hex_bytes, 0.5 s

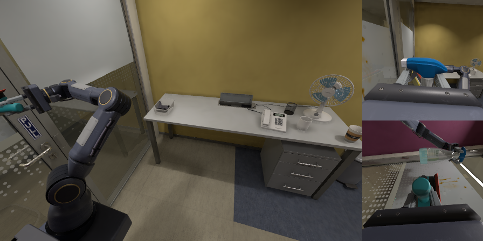R -680 258 494, -66 0 -75, 0 -100 0, 30. L -795 35 260, 33 1 94, 94 6 -33, 56. Base. Camera 1607, -3 58 81, 100 6 0

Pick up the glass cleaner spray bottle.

8007FF7F9800800800FFF8087E4A6C7B07F980681A800800800
